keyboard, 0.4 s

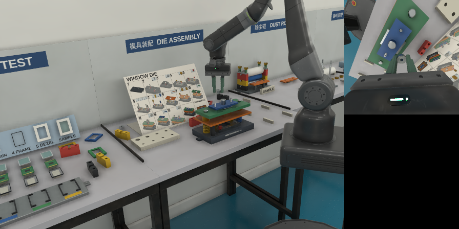R 186 405 1352, 1 100 1, -95 0 30, 24. Base. Camera 600, -2 35 94, 100 7 0

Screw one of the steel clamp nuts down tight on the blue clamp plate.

> a20 f8 s56 q8 x24
